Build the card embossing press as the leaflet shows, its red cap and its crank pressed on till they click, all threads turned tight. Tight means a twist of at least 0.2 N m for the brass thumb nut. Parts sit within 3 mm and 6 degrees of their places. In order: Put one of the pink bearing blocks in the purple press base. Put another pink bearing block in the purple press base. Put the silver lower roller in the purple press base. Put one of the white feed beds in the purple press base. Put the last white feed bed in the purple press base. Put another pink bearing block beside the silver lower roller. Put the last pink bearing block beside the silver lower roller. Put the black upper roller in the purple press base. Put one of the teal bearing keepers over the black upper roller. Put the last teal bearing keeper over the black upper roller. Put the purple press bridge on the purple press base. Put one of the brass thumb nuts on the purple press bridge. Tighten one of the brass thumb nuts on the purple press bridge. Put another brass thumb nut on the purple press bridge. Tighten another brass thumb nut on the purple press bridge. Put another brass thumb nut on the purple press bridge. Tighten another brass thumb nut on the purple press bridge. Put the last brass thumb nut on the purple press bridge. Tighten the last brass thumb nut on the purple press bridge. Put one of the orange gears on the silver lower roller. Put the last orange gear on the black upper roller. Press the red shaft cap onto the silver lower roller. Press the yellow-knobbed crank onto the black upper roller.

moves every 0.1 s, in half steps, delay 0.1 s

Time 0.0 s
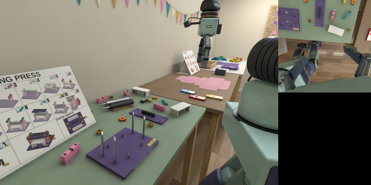C519 R569525428501600500522499598138e617426360

hold
B500498498
B501493491
B502487482
B503480473
B503474466
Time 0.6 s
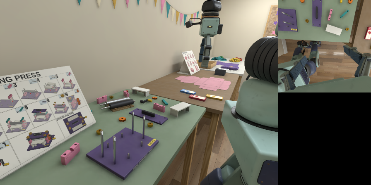C519 R573525433501600500526499597138e617426362

B504470460
B504468456
B504466454
B504465454
B504466455
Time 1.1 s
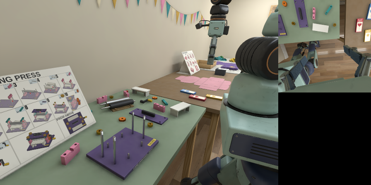C519 R590525451501600500541499591138e622426374

B504469458
B503472462
B503477468
B502483476
B501489486
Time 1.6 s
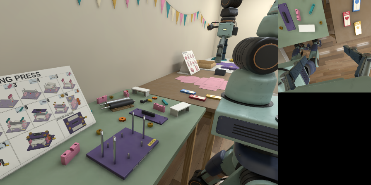C519 R607525466501600500553500585138e629426385

B501495494
hold
hold
hold
hold
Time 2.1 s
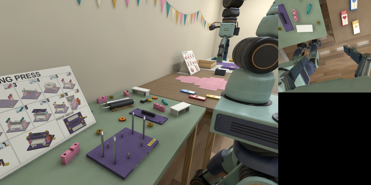C519 R609525467501600500555500584138e630426387

hold
hold
R487498502
R472498504501500502460
R448504507501500502460
R426514509503500503460
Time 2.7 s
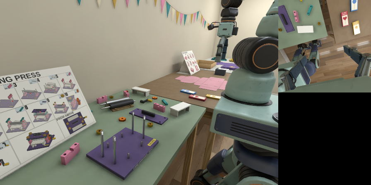C519 R605525468500600501555500584133e628425389

R404522513503500505466
R395526514502500507500
R391528515504500507500e457492545
R392530513505500506500e463498547
R389532514504500507500
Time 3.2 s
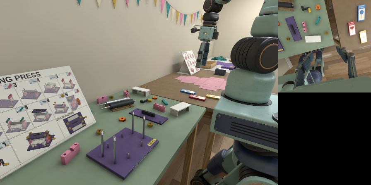C519 R579531471496600503555500584094e616423400

R388532516504500507500
R391530515504500507500
R389532514504500507500
R391532515504500507500
R393532515504500507500
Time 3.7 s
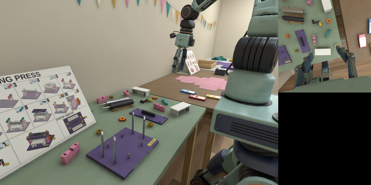C519 R552539475491599506555500584094e610426415

R391532515505500506500
R391534515505500506500
R393534515506500508500
R391534515506500508500
R390534517504500507500
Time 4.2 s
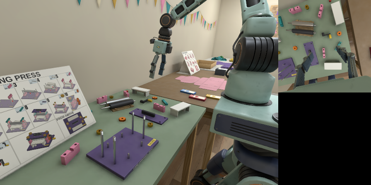C519 R523547479486599509555500584094e598434434

R390534517504500507500
R392534517504500507500
R395534514505502506500e436554545
R393536515506502506500e441566549
R394536518506500508500e444574548
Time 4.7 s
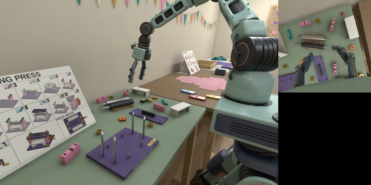C519 R494556483481597512555500583094e579447448

R394536518506500508500e440578540
R394536518504500507500e438584533
R394538518504500507500e431580521
R398538519506500508500e427570505
R405534517506500508500
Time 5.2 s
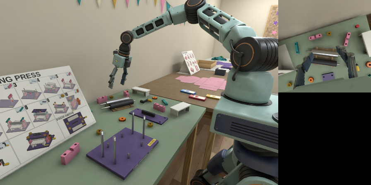C519 R465566488476596516555500584094e561469458

R421532513505500506500
R444524512505500506500
R468518509
R488508507
hold
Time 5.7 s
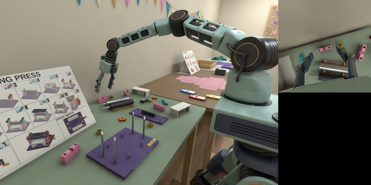C519 R446574490472594519555500584094e546482456

hold
hold
hold
hold
hold
R498508501
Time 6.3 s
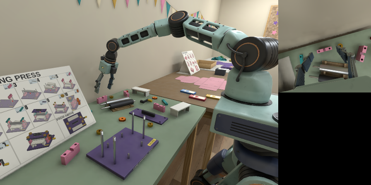C519 R445574491472594519555500584094e546483456

R493518502
R489526501500498500500
R487528502
R491536501499498502500
R496542501
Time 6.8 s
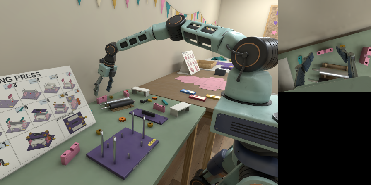C519 R443580491471594519554500584094e544487455

R500540500
R500534500500500500460
R500520500500500500460
R500510500500500500460
R500500500500500500460
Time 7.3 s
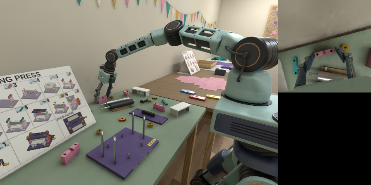C519 R443589491471594518554500584079e542492456

R500500500500500500460
R500500500500500500490
R500500500500500500490
R500500500500500500490
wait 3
Re508516509
Re514528515
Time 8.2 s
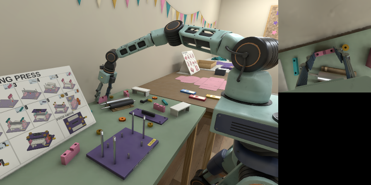C519 R443589491471594518554500584075e542493456

Re514530515
R500498500e511526512
R500488500e512512508
R502474499
R511452491501506498500
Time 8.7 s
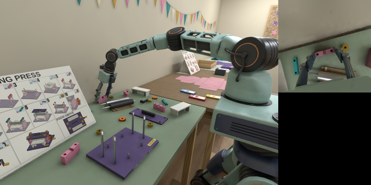C519 R443588491471594518554500584075e545499459

R525434478499514498500
R543424463497522495500
R557422450495526494500
R563424446495528494500
R567424445494530494500
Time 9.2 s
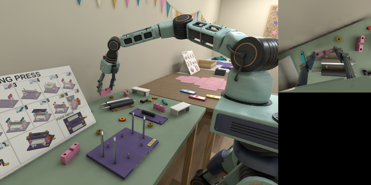C519 R451571484476595521565500576075e552483460

R567426445494530494500
R569426444495530494500
R572428443497528497500
R574430443497526497500
R576434444497526497500
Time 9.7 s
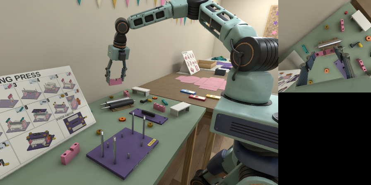C519 R470551469484596524583500555075e565461455

R576438444499526498500
R578440442499526498500
R583442442498526499500
R581448439500526500500e559440443
R582452431501528498500
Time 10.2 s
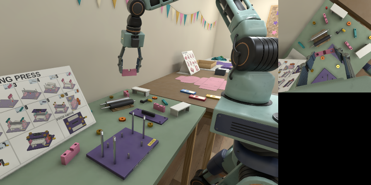C519 R490534454490596527594501534075e581441442

R578460423501528498500
R572470415502530499500e540450422
R562482408502530499500e522462429
R549494402501532498500e506468433
R535510393501534498500e480470427
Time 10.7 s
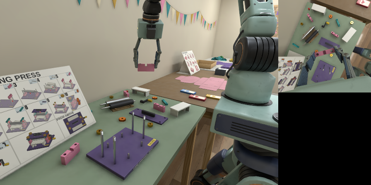C519 R510525433497595531600501508075e593427423

R517524396501534498500e456476432
R500534416501530498500e444486445
R489538440498524499500e438500477
R483540453498520499500e434514517
R478548456498524499500e415532551
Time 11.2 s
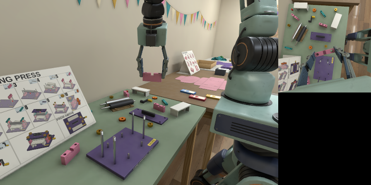C519 R514532410507594533598500480075e582422407

R468564455500530500500e391552563
R461576457502534501500e382560545
R464574460502532501500e394558526
R473562467502528501500e414564534
R486542477499518502500e443558543
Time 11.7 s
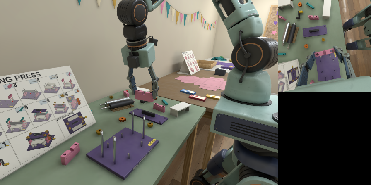C519 R506549398517594531589500454075e554435419

R494524486499510502500e471540535
R498508493499506502500e488520517
hold
hold
hold
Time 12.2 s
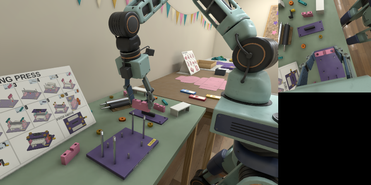C519 R503555395519594529583500445075e545445426

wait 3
R498504499
R496506501500498500500
R496504501e495510509
R496502499
hold
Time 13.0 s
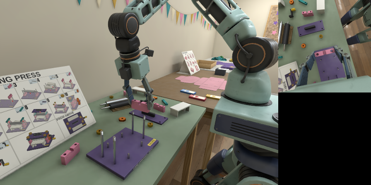C519 R503556395519594529584500446075e545446426

R500500500
hold
hold
R499514502498500501500
R501516502
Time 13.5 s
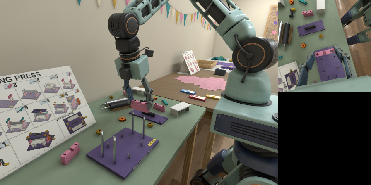C519 R503556395518594529584500445075e544446427

R501508502
hold
hold
hold
R500504500
R499506502498498499500
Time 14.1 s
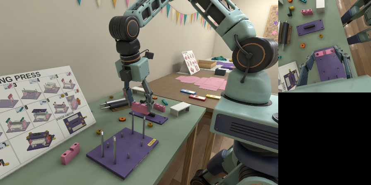C519 R503558395518594528584500445075e544447428

hold
R500502500
hold
hold
hold
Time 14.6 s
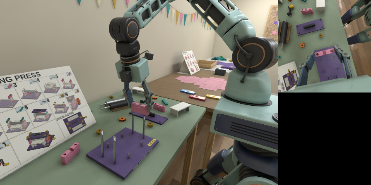C519 R503559395518595527584500446075e544448428

hold
R500500500500500500514
hold
hold
hold
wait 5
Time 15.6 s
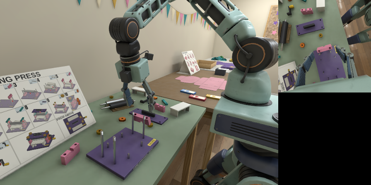C519 R503559395518595527584500446089e544448428

hold
hold
R501472498502502501504
R501442498
R500430500500500500500
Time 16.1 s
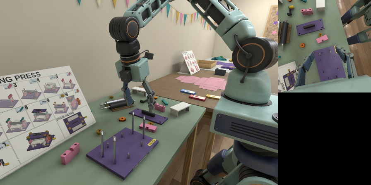C519 R503555395518594528584500446094e547444427

R499436502
R499460502
hold
hold
hold
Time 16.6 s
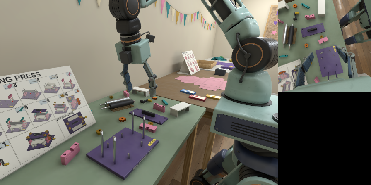C519 R503544395518594527584500446093e552441426

hold
R500498500
R498496501499500502500
R495490503499500504500
R494484505498502506500
R494478506498502508500
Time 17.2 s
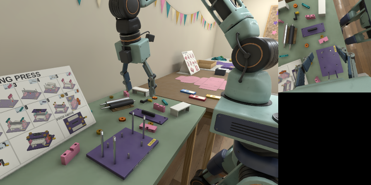C519 R502543396517595527584501446093e553440426

R491474508499502510500
R491470510498502512500
R490464512498502514500
R490460514500502515500
R490456514502500515500
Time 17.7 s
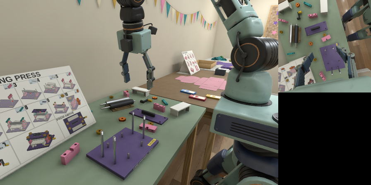C519 R500535398508596525582508444093e562435425

R490454514502500515500
R491454514504502516500
R491452514505502518500
R494452513507500517500e554472468
R494456513508498515500e551472457
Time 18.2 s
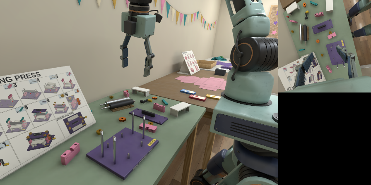C519 R497523402493596528580522444093e576428421

R494460513510498514500e549472450
R497464510511498512500e542476444
R498470508514498510500e536478438
R496480507514496509500e526482435
R496490507515496505500e517484432
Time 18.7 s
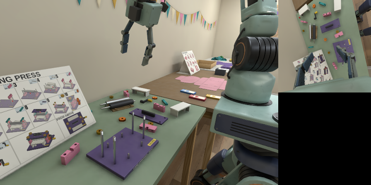C519 R496513405481591536577537448093e588422408

R496500507515496500500e505486430
R496510505515496498500e496490432
R498520506514496496500e487494433
R500530508512496493500e479498439
R499540510511496491500
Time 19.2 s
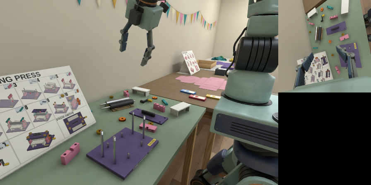C519 R495514406479586548579543457093e589418389

R501550511508496488500
R503556509507496485500e455506457
R509560513505498485500e449510468
R512568514501498484500e446512477
R515572513499498483500e445514483
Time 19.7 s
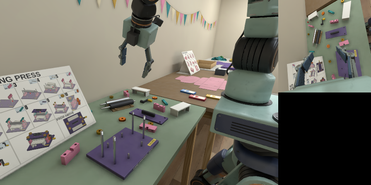C519 R496527409488584554585536462093e578420376

R517570512497498482500e444516491
R522572511495498482500e446516498
R522570509495500484500e449516503
R525566508492500485500e453516509
R526564504491500487500e456516514
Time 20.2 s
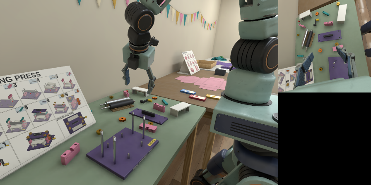C519 R501547412502586551590521463093e562424374

R527558502491500489500e460516515
R525552499491500489500e466514517
R523546499491502489500e469514520
R520540498490502491500e473514519
R516532496492502493500e478510516
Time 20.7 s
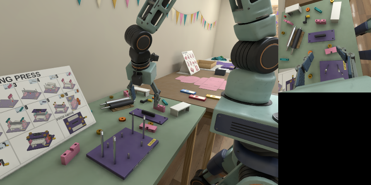C519 R509563413512589544592507461093e551429378

R514524496493500496500e483508514
R511520497495500496500e488506511
R509514499
R504506499498500499500
hold
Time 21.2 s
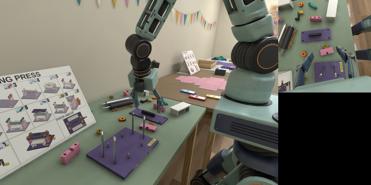C519 R512569412517590539592500460093e547431381

R500500500
hold
hold
R493490502498500501500
R482478505493500502500
R462460509488500505500
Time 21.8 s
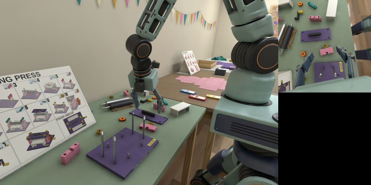C519 R512569412516591538592500460093e548431381

R446450513484500505500
R447452515481500507500
R455462516481500509500
R467474513483500507500
R484488510485500508500
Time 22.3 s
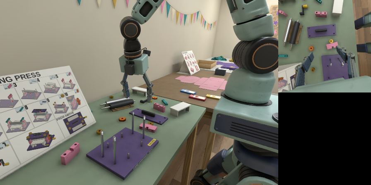C519 R500558415511596524592500460093e554427388

R523522501483500507500
R559552493479500508500
R569562492478500510500
R561558493483500509500
R542546494488500507500
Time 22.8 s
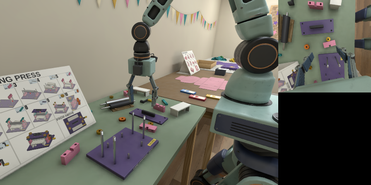C519 R507565415504600507592500460093e558426395

R522532496491500501500
R511516499496500501500
hold
hold
hold
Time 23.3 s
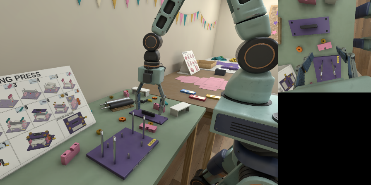C519 R514572414500600500592500460093e558427399

R499518502
R500538500
R498554499
R499560498
R501562498500502500500
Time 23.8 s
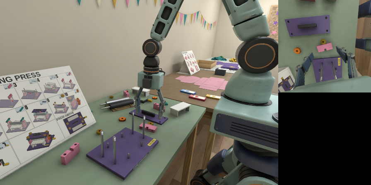C519 R514579414500600500592500460093e552431401

R500556500
R500544500
R500530500500500500460
R500516500500500500460
R499506502500500500460
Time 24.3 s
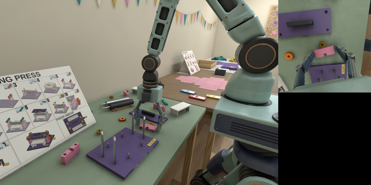C519 R514593414501600500591499459089e539439405

R500500500500500500460
R500500500500500500490
R500500500500500500490
R500500500500500500490
hold
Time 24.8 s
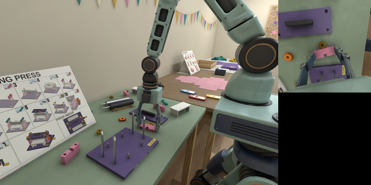C519 R514593414501600500591499459075e539440405

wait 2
R500488500
R500478500500498500500
R500466500500494500500
R496462501500486500500
R487464502500476500500e529482507
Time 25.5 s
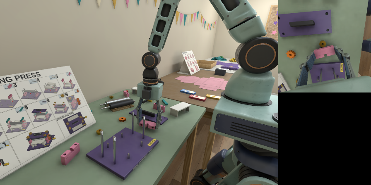C519 R514588414501600500593499462075e543437404

R480474504500468500500
R477480506500464500500
R475480505500460500500
R474482504500462500500
R473484506500462500500
